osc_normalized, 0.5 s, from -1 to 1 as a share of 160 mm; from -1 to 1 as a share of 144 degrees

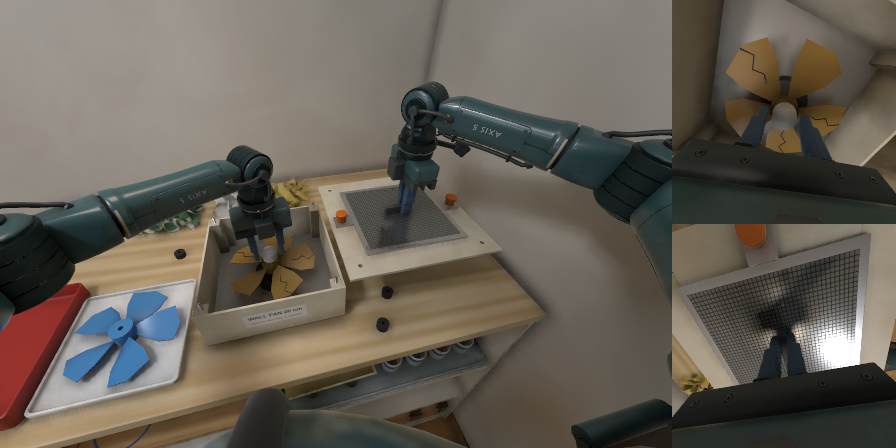R 534 -266 188, 0 0 -100, -100 -1 0, 9. L 550 36 101, 1 1 -100, 18 -98 -1, 44. Base. Camera 112 -19 533, 74 -17 -65, -22 -98 0

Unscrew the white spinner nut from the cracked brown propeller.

[0.000, 0.000, 0.000, 0.000, 0.000, 0.000, 1.00, 0.006, 0.001, 0.003, 0.002, 0.003, -0.446, 0.21, 0.000, 0.000, 0.000]
